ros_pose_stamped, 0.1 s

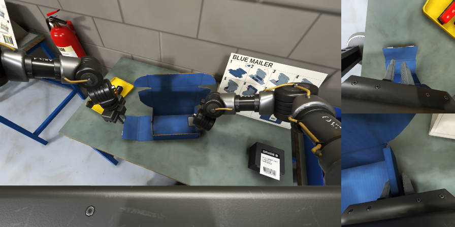R 514 -136 25, 45 -2 -89, 5 -100 5, 23. L 472 228 123, 3 -7 -100, 97 -24 5, 17. Base. Head 0 58. Camera 114 2 744, 53 0 -85, 0 -100 0
right_pose: {position: {x: 0.5139, y: -0.1364, z: 0.0247}, orientation: {x: 0.972, y: 0.032, z: 0.231, w: 0.017}}
right_gripper: {position: 0.0231}
left_pose: {position: {x: 0.4722, y: 0.2276, z: 0.1225}, orientation: {x: 0.788, y: 0.615, z: -0.011, w: 0.039}}
left_gripper: {position: 0.0169}
base: {forward: 0.0000, left: 0.0000, turn_left: 0.000}
head: {pan: 0.001, tilt: 1.013}

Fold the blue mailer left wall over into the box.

right_pose: {position: {x: 0.5184, y: -0.1391, z: 0.0124}, orientation: {x: 0.965, y: 0.032, z: 0.258, w: 0.019}}
left_pose: {position: {x: 0.4765, y: 0.2454, z: 0.1175}, orientation: {x: 0.908, y: 0.407, z: -0.006, w: 0.100}}
left_gripper: {position: 0.0124}
